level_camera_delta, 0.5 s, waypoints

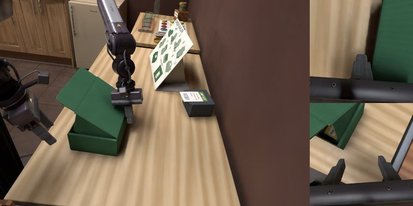R -248 445 418, 41 91 11, 45 -9 -89, 67. L -37 548 608, 17 95 -26, -98 19 4, 0. Base. Camera 608, 6 60 80, 99 -11 0

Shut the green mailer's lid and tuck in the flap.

R416451579510400530524 L501505500499500498500 B500500500
